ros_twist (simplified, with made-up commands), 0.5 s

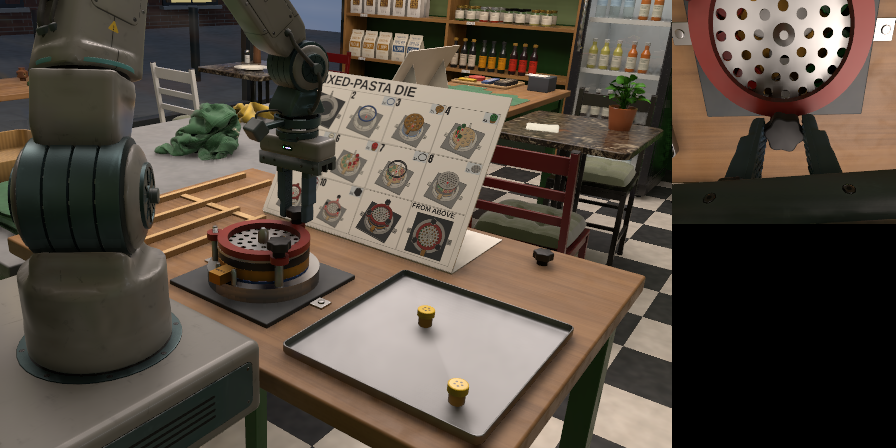R 445 68 96, 1 0 -100, -8 100 0, 30. Base. Camera -252 -549 437, 74 57 -36, 62 -78 3

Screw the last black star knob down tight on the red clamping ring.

twist: {linear: {x: 0.001, y: 0.000, z: 0.000}, angular: {x: 0.00, y: 0.01, z: 0.00}}
gripper: {position: 0.042}
cmd_vel: {linear: {x: 0.000, y: 0.000}, angular: {z: 0.000}}
